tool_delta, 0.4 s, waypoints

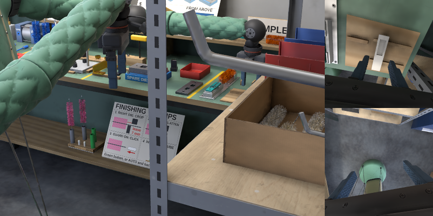R -120 422 1240, 0 100 0, -11 0 -99, 110. L 335 664 1844, 0 100 0, 88 0 -48, 46. Base. Camera 726, 0 38 92, 100 1 0

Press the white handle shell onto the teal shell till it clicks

R500500500 L501502539500500500500
